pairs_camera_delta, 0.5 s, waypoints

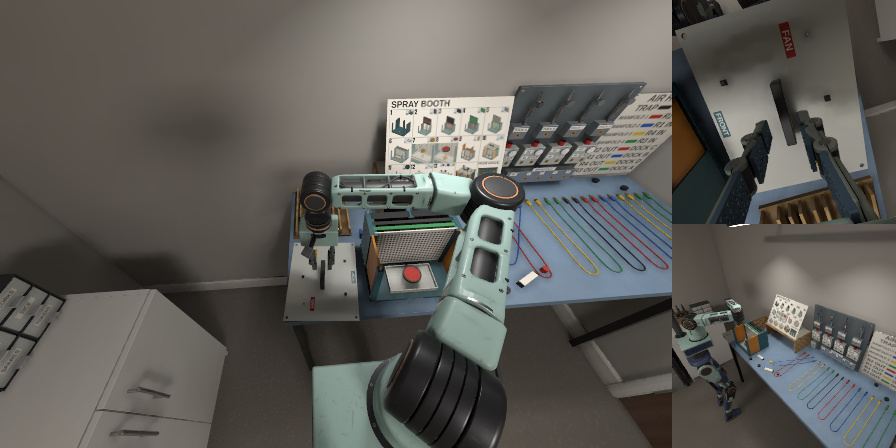R -42 117 731, 0 66 75, -100 0 0, 33. Base. Head -5 49. Camera 726, 0 -66 -75

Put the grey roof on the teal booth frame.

position x=+0 y=+34 z=+40 rotation rx=+0.1 ry=+0.1 rz=+0.2 | base forward=+0 left=+0 turn_left=+0.0 | head pan=+0.2 tilt=-0.2
